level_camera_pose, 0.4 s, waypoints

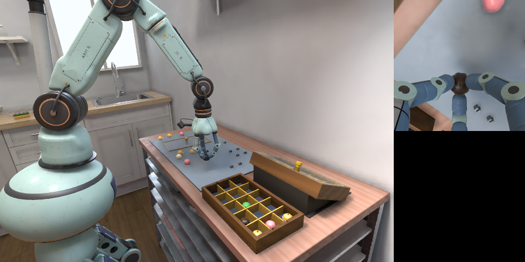R 7 348 745, -1 100 0, 72 0 69, 17, tips 0 -15 146, 15 9 146, -15 8 147. Base. Camera 425, -2 32 95, 100 8 0
R502587436499600500572500569017t500500500i500500500m500500500 B500500500

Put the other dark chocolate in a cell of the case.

R523587406499600500585501553002t500505497i493496496m508495496
